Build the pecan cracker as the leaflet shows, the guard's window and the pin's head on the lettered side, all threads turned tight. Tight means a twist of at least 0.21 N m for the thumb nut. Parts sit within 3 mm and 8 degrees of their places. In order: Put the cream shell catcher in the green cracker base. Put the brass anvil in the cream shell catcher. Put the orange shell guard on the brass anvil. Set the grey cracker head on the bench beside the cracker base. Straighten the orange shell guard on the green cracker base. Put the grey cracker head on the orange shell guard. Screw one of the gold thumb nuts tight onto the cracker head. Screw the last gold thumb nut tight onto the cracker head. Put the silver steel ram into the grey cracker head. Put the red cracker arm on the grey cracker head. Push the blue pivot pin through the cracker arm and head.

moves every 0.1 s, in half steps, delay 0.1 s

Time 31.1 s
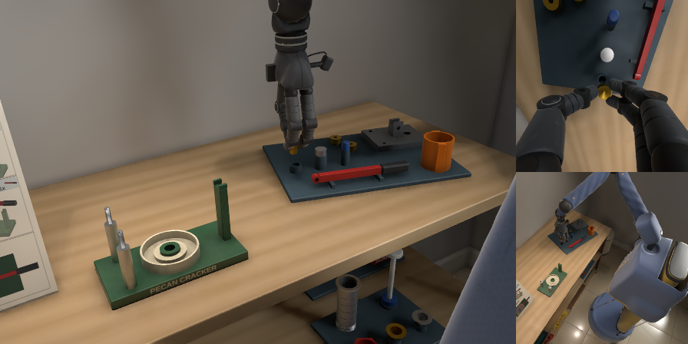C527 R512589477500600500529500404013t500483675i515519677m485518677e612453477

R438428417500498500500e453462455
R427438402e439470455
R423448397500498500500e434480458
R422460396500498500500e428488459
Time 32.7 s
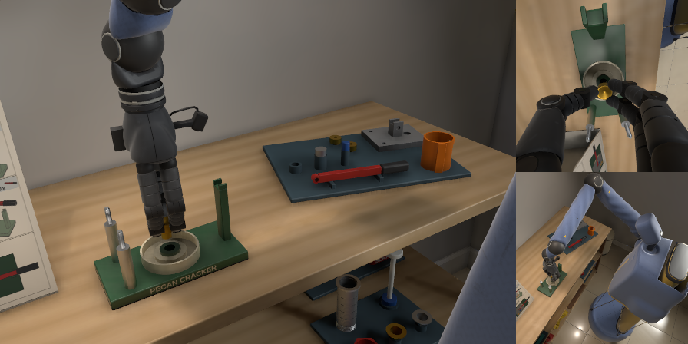C527 R459596408500600500533500406013t500483675i515519677m485518677e552460447

hold
R503498500
hold
hold
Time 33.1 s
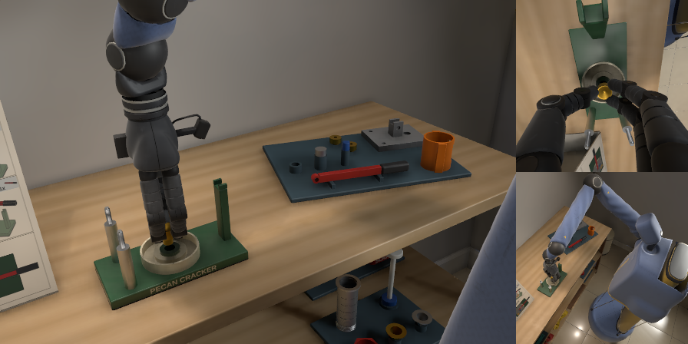C527 R460597408500600499533500406013t500483675i515519677m485518677e552461448

hold
hold
R503496500
hold
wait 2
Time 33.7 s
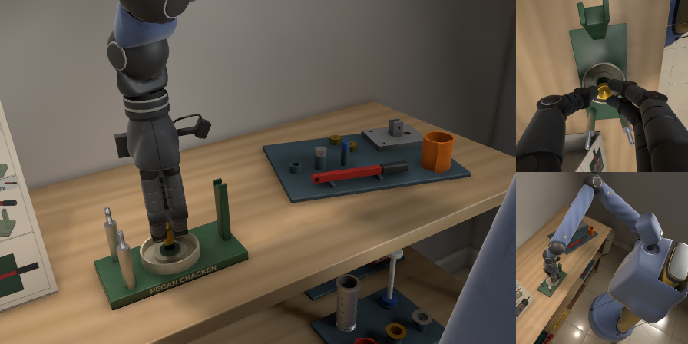C527 R460596408500600499533500406013t500483675i515519677m485518677e552461448

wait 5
R500500500497500498500
R500502500495500497500
R500506500497500498500
R500510497
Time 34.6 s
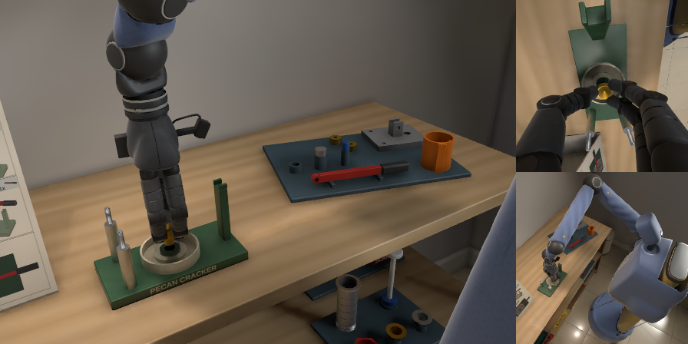C527 R460597409501600497533497406013t500483675i515519677m485518677e552462449

R500510497
R501508498
R501508498
R501512498
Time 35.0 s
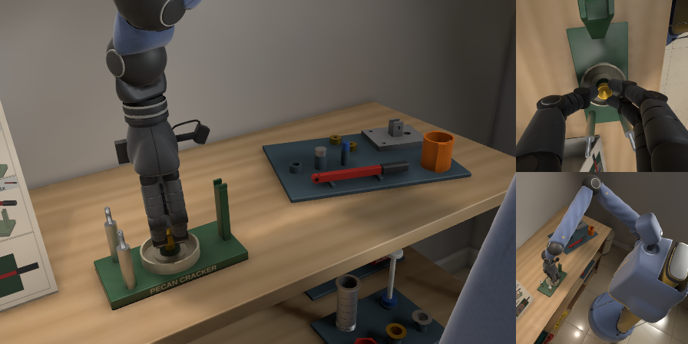C527 R460600409501600497533497406013t500483675i515519677m485518677e551464450

R501514498
R500514497
hold
R501502498
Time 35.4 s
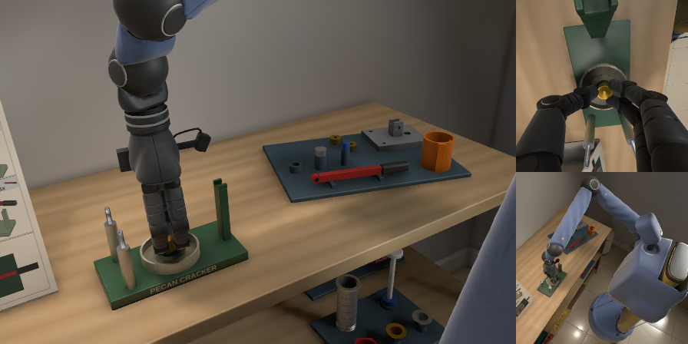C527 R460603409501600497533497406013t500483675i515519677m485518677e550466450

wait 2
R501500498t500511496i500490497m500491497
R501498498t500499500i500499500m500499500
R501496498t500499500i500501500m500501500
R501494498t500498500i500503500m500503500e501496498
R501484498t500497500i500504500m500504500e505490496
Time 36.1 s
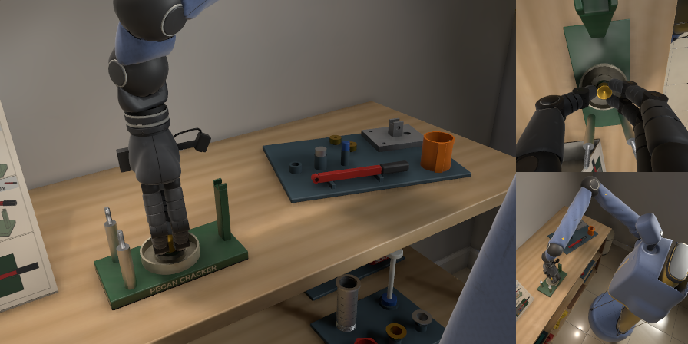C527 R460602409501600497533497406017t500480676i515521678m485520677e550465450

R501468498t500491500i500508500m500509500e511484498
R503446500t500481500i500517500m500518500e520472497
R509426504500502500500t500476500i500523500m500523500e532460496
R527406514500504500500t500477500i500521500m500522500e553448501
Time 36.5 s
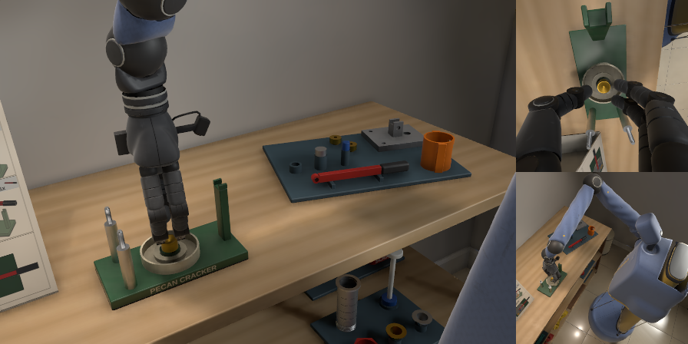C527 R461591409501600497533497406050t500463676i515536678m485536678e555459449

R549396525498504499500m500514500e574442510
R573406539498506499500e592444526
R591426552500510500500
R605452559501512498500
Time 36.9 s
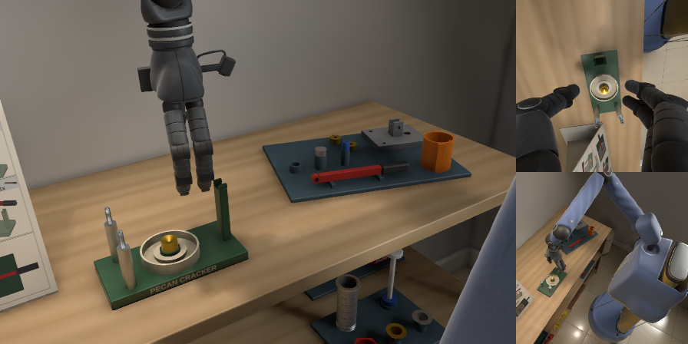C527 R478570419499600497527497404077t500449676i515549678m485549678e575446454

R613472562501512498500e610480548
R614482563501510498500e613484545
R614486563500512497500e615490542
R614492563501512496500e614496539
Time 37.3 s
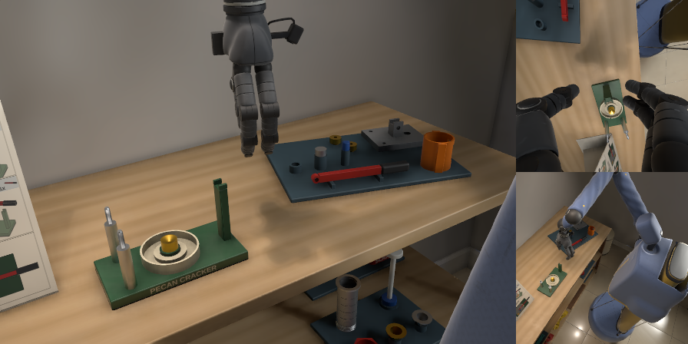C527 R504567433499600497518497402077t500449676i515549678m485549678e602442464

R614496563502512497500e614500536
R616502565502512497500e616506533
R616508562501512498500e617510528
R616514562501512498500e616516526
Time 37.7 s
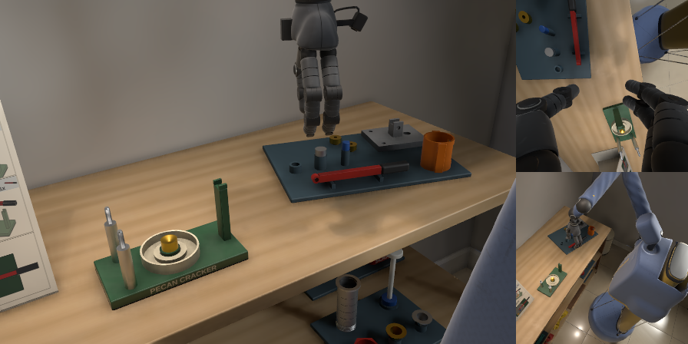C527 R526568446499600498510498401078t500449676i515549678m485549678e629443471

R613516562502510497500e614520522
R613522562501512496500e611528519
R611526561502512497500e611532517
R611530561501512498500e610536514
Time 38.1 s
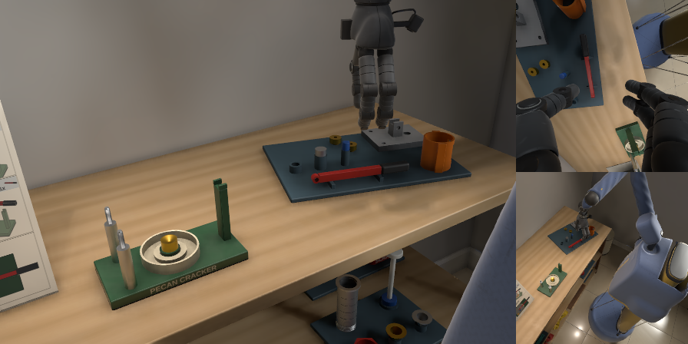C527 R551572460499600499502499400078t500449676i515549678m485549678e654449474

R611534561501510498500e611540509
R609534560502510497500e609544506
R608534559502512497500e605548500
R598532552504510498500e596546496
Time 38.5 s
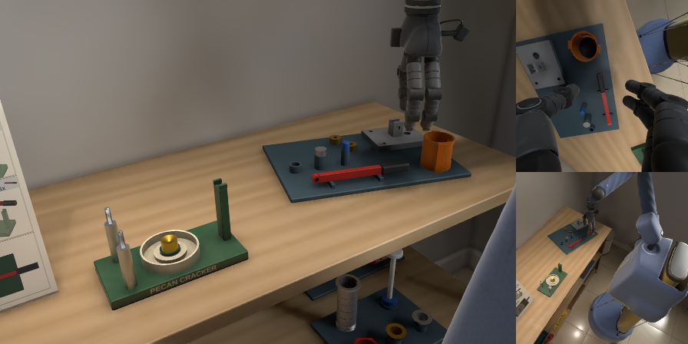C527 R575580474499600499493498400078t500449676i515549678m485549678e679458475

R584530544504508498500e580542498
R552530527502506497500e547534503
R524530512e516524509
R506520502e501512508
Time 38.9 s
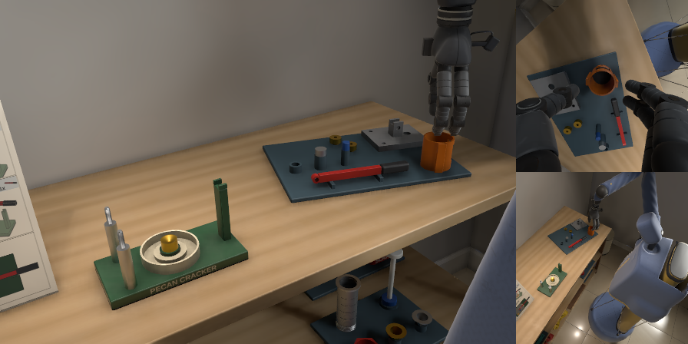C527 R588588481500600499489499401078t500449676i515549678m485549678e691466475

R500504500
hold
hold
hold
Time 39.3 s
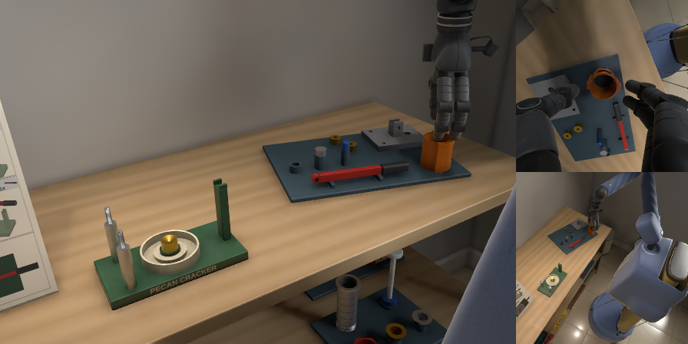C527 R588588481500600500489500401078t500449676i515549678m485549678e690466476

hold
R498498496
R496498495
hold
hold
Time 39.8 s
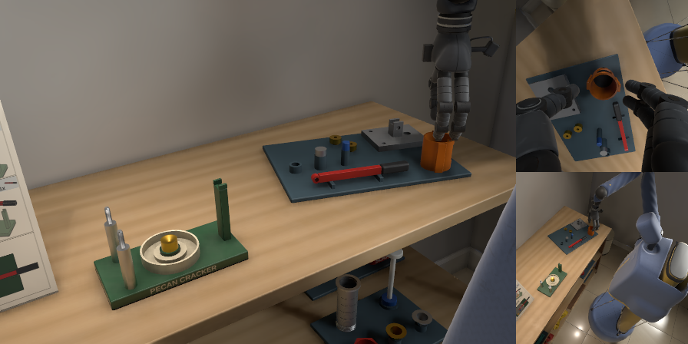C527 R588588481500600500489500401078t500449676i515549678m485549678e690465476

hold
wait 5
R498508499500502500500
R498518499e511536520
R498526499500502503500e514552525
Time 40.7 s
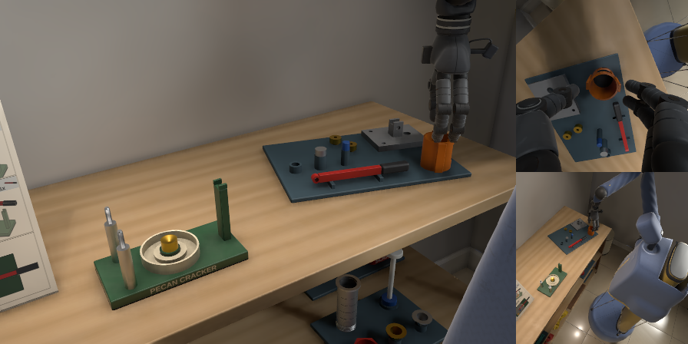C527 R588591481500600500488500401078t500449676i515549678m485549678e690468478

R500530500e511544520
R500526497
R498520496
hold
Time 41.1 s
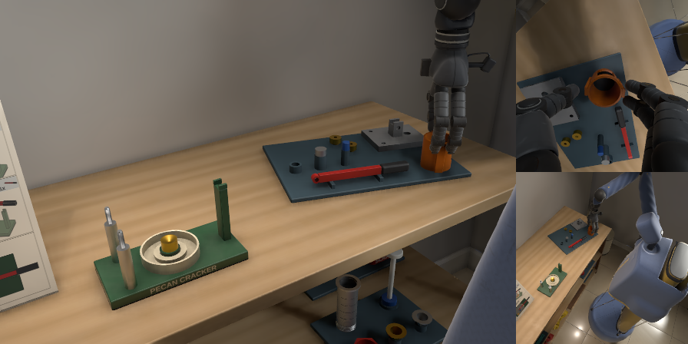C527 R588597481499600500487500401078t500449676i515549678m485549678e690474481

R500502497
hold
hold
R500496497t500505500i500496500m500496500
Rt500507501i500494501m500494501
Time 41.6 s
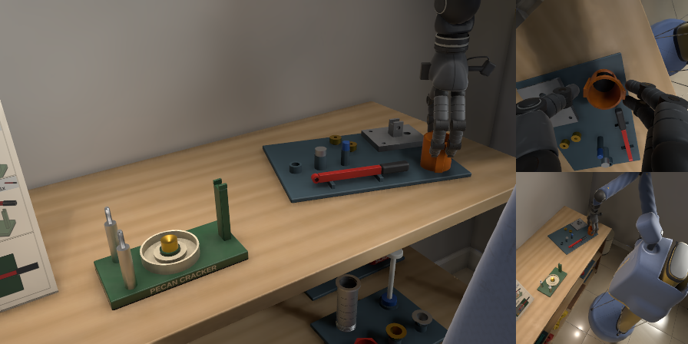C527 R588597481499600500487500401077t500449676i515549678m485549678e691475481

Rt500507500i500495500m500495500
Rt500502500
Rt500505500i500495500m500495500
Ri500495500m500495500
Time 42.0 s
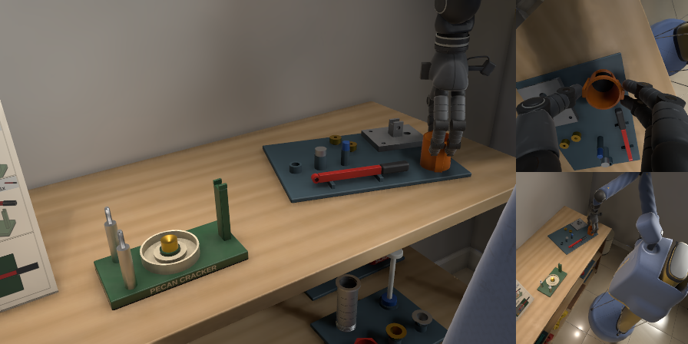C527 R588597481499600500487500401064t500456677i515543678m485543678e691475481

Rt500500501i500495500
Rt500509499i500493499m500494499
Rt500520495i500486497m500487497
Rt500529492i500481496m500481496
R500496497t500526493i500481496m500481496
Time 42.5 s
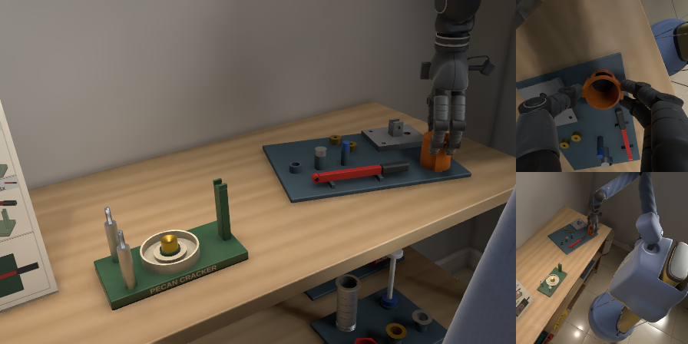C527 R588597481499600500487500401059t500459676i515541678m485541678e691475481

R500484497t500525493i500480496m500480496
R495470497t500521495i500483497m500482497
R484454488500504500500t500518496i500485497m500485497
R465442477501508498500t500515497i500487498m500486498
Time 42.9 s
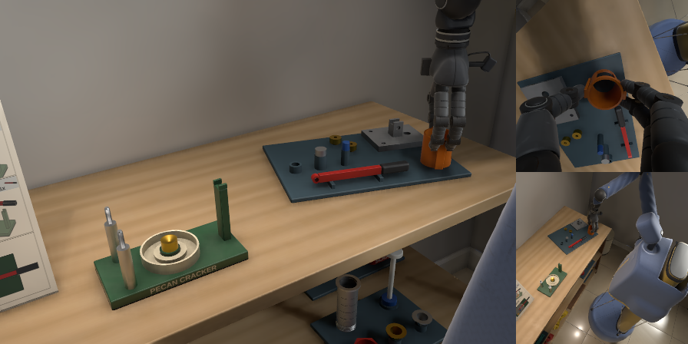C527 R587592480499600500486500401056t500461676i515540678m485540678e690472480

R434440461501514498500t500514497i500488498m500488498e441452497
R408446447498518499500t500513498i500489499m500489499e414448501
R396450439498520499500t500512498i500490499m500490499e403452502
R397450437500522500500t500511498i500491499e403456498
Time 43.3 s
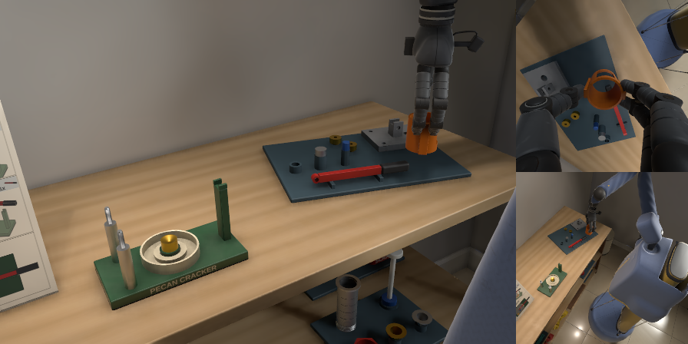C527 R572581472500600500476500403056t500461676i515539678m485540678e672460479

R396448436499522502500i500492499m500491499e404458494
R396450436499522502500t500509498i500493499m500492499e404464491
R393452437499522502500m500493499e400468489
R392456434499522502500t500508499i500494499e399472487
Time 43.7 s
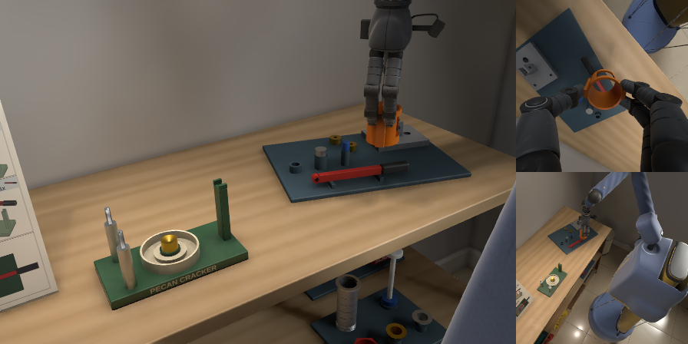C527 R549570459500600501460501408057t500460676i515540678m485540678e648450476

R391460436499524502500m500493499e397478486
R390466435499524502500e395484482
R391472433499522502500e395488480
R388474433499522502500m500494499e392492476
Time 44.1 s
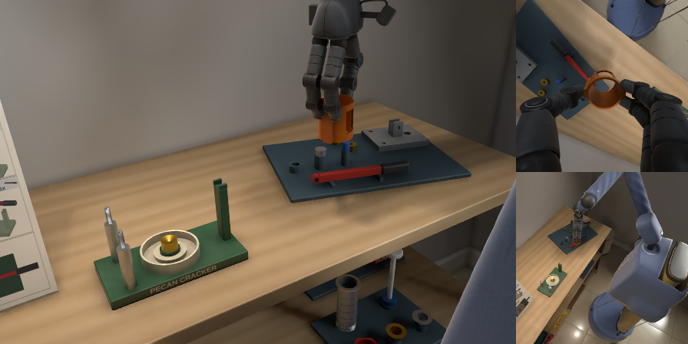C527 R521562443500600500442500418057t500460677i515540678m485540678e623445471

R388480433499524502500t500508498e391498474
R386486432499524502500i500495499e389502471
R387490431499524502500e389508466
R389496432500524503500e390512465
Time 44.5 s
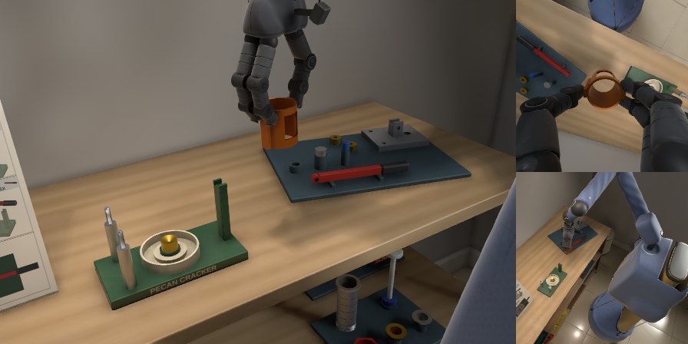C527 R500559430501600499430500428057t500460676i515540678m485540678e598444463

R388502433500522503500e390518462
R391512436500522503500t500509499i500493499m500492499e391524460
R401532440500522503500e397536466
R413552446500518503500e405546475
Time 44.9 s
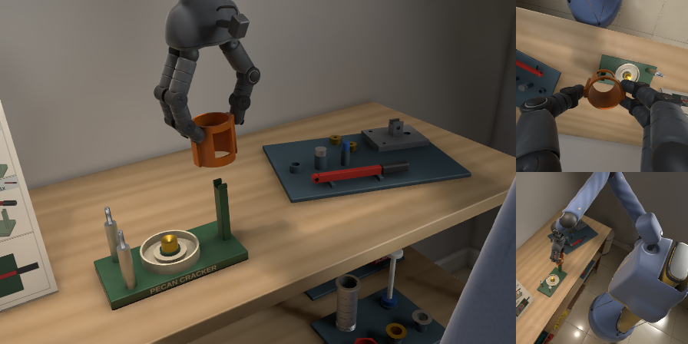C527 R475561416501600500419500442057t500460676i515540678m485540678e573448454

R433570460500512503500t500509498e420554488
R454584472500510503500e436560501
R474588484500506503500t500508498i500494499m500494499e452560513
R489586492t500507499i500495499e466556517
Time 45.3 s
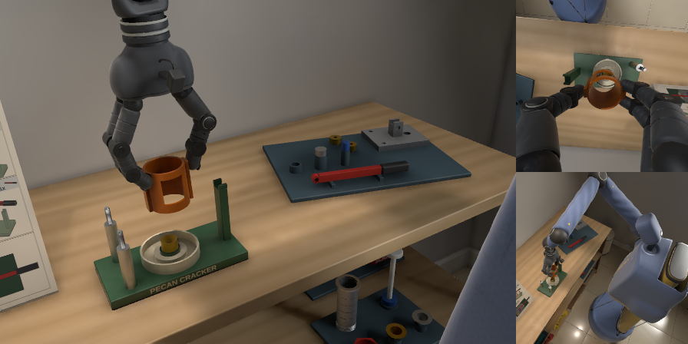C527 R461580408501600500413500451057t500460677i515540678m485540678e557460452

R498568496e478544517
R502546497t500508498i500494499e488530516
R503520500e496516512
Re500508507
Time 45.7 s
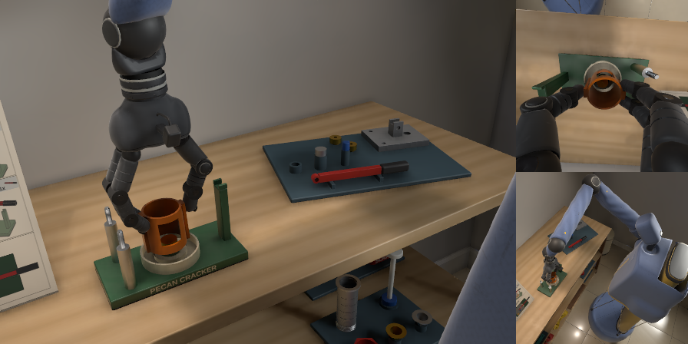C527 R461591408500600500413500450057t500460676i515540678m485540678e554466454

hold
R500498500t500509499i500493499m500492499
R500500500500502500500t500510498
hold
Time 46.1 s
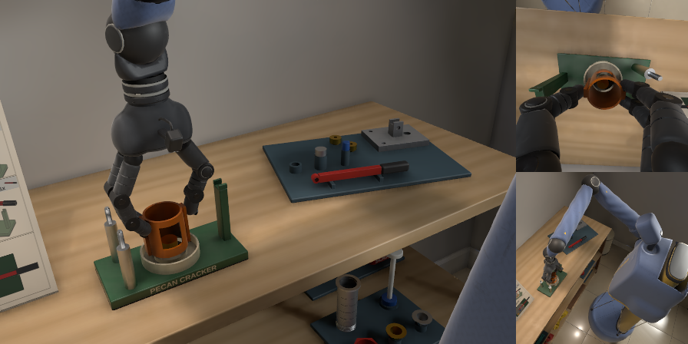C527 R461591408500600500413499451057t500460676i515540678m485540678e554467455

Rt500509498
hold
Ri500494499m500493499
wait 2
R502500497500500503500t500508499
R505502496
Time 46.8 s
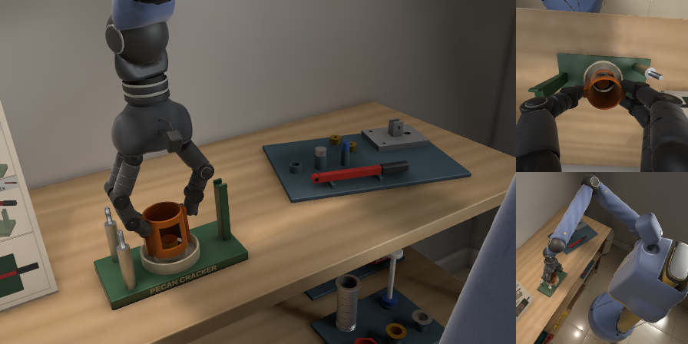C527 R461591408499600500413499451057t500460676i515540678m485540678e554467455

R507502497500500503500
R502504497
R500506497
R500508497
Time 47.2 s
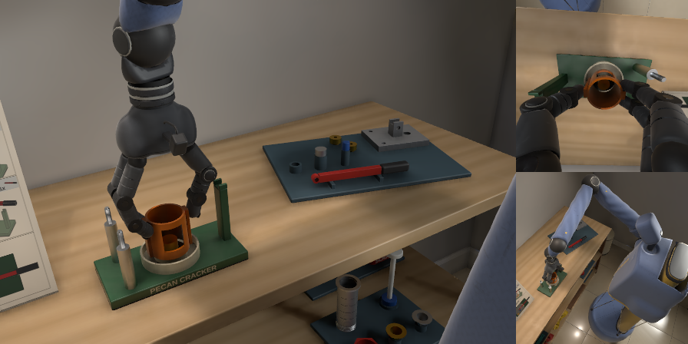C527 R462593408498600500413498451057t500460677i515539678m485540678e555468456

R501510498
R501510498
R500506497
hold
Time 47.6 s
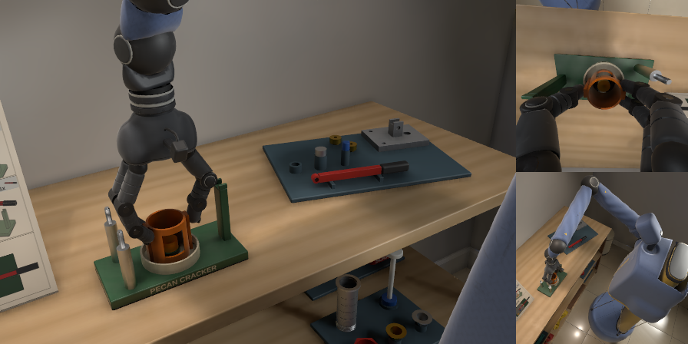C527 R461595408498600500413498451057t500460677i515539678m485540678e554469457

hold
Rt500506499i500496500m500495499
Rt500502500i500499500m500498500
Rt500499500i500501500m500501500
Rt500498500i500502500m500502500
Rt500497500i500504500m500504500
Rt500496500i500505500m500505500
R501500498t500493500i500509500m500508500
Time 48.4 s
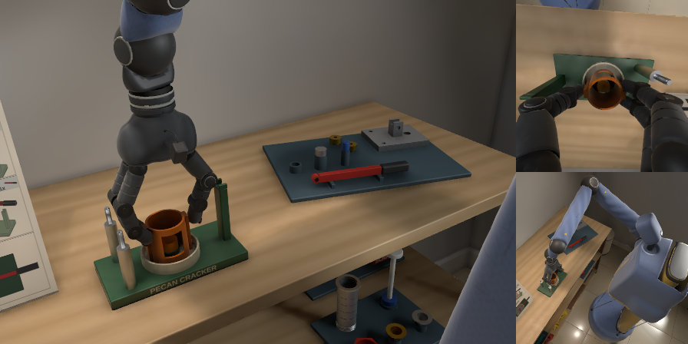C527 R461595408498600500413498451063t500456677i515542678m485543678e554469457

Ri500509500m500508500
Ri500509500m500508500
Ri500507500
R500496497
